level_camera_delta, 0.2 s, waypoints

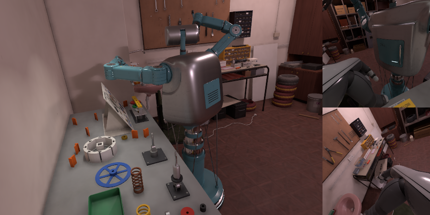R 235 58 1759, -61 36 71, 79 38 49, 96, tips 15 -12 123, 21 106 124, 4 106 125. L -204 365 1393, 18 85 -50, -95 2 -30, 26, tips 15 -18 125, 15 -75 126, 6 -44 74. Base. Camera 624, -3 38 93, 100 7 0

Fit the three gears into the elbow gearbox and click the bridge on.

done
